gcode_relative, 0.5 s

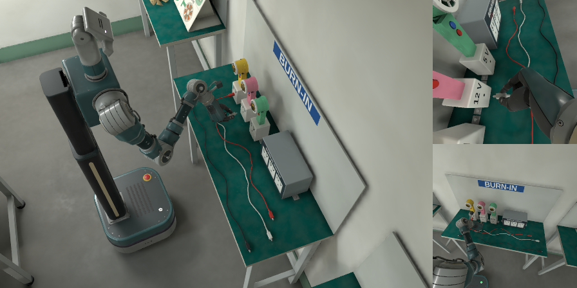R 554 -87 853, 73 6 -69, -24 -91 -34, 1, tips 12 34 124, 18 55 126, 7 45 63, -10 43 56, -22 42 51. Base. Camera 21 -1095 2396, 22 49 -84, 91 -42 0

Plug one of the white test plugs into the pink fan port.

G91 G1 X10.7 Y-1.3 Z0.1 A0.1 B0.0 C-2.3 S0.2
